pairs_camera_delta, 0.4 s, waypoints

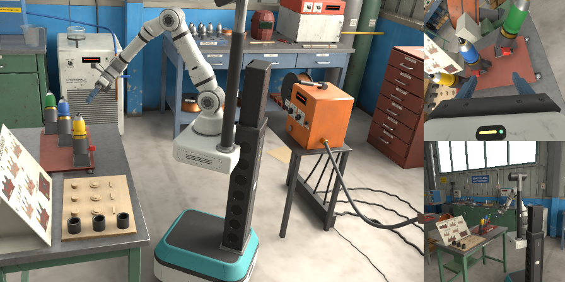R -585 -196 2059, -59 79 -19, -29 2 96, 80. Base. Camera 999, 8 -89 -45

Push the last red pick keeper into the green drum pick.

position x=+38 y=-26 z=-13 rotation rx=+6.1 ry=-1.6 rz=+1.9 | base forward=+1 left=+0 turn_left=+0.0
